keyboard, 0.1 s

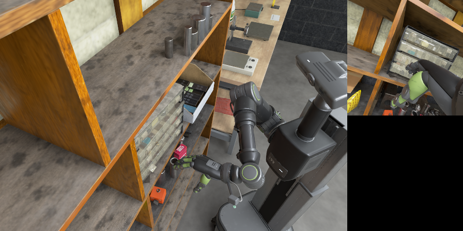R 41 725 408, -60 80 -2, -66 -47 59, 83, tips 16 -2 113, 25 100 110, 7 102 114, -11 102 110, -29 98 91. Camera 800, 0 72 69, 100 0 0

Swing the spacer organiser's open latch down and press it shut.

> a4 f6 s2 i1 e1 j1
